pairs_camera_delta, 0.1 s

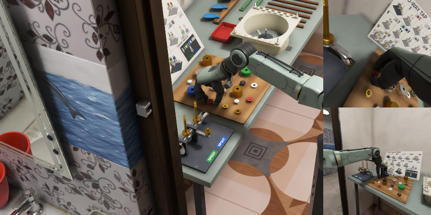R 175 -29 1944, 10 72 69, -86 -29 43, 30, tips 20 31 149, 31 80 150, 8 80 150, -13 48 80. Camera 1347, -10 -72 -68

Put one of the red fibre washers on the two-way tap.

position x=+0 y=+1 z=+1 rotation rx=+0.1 ry=-0.1 rz=+0.0 grip=-8 thumb thumb_x=+0 thumb_y=+5 thumb_z=+0 index index_x=+0 index_y=-4 index_z=+0 middle middle_x=+0 middle_y=-4 middle_z=+0 ring ring_x=+0 ring_y=+0 ring_z=-1
